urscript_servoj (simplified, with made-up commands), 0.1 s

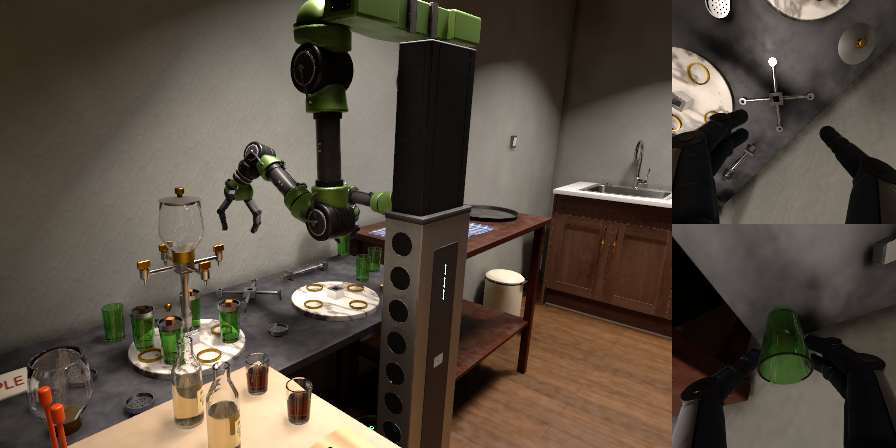R joints 2 -3 95 -44 -88 -66, 490 -324 98, 32 -11 -94, 32 95 0, 45, tips 0 -32 145, 12 30 146, -12 31 147. L joints -2 -12 133 -23 -87 -148, 413 250 256, 0 0 -100, 82 58 0, 79, tips 0 49 146, 12 -47 147, -12 -47 147. Torso joints 770. Base. Camera -770 1061 608, 67 -71 -23, -72 -69 2
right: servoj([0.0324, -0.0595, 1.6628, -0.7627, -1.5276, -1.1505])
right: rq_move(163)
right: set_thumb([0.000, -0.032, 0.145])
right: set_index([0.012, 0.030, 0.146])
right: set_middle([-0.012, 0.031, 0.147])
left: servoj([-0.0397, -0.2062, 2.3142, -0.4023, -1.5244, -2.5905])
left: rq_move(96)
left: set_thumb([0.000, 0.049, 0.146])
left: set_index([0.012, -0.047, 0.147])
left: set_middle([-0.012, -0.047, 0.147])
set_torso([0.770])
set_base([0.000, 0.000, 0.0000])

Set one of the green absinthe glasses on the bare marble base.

right: servoj([-0.0924, -0.1569, 1.8305, -0.7673, -1.5872, -1.1803])
right: rq_move(194)
right: set_thumb([0.000, -0.019, 0.142])
right: set_index([0.012, 0.020, 0.144])
right: set_middle([-0.012, 0.020, 0.144])
left: servoj([-0.0393, -0.2071, 2.3149, -0.4019, -1.5239, -2.5906])
left: rq_move(95)
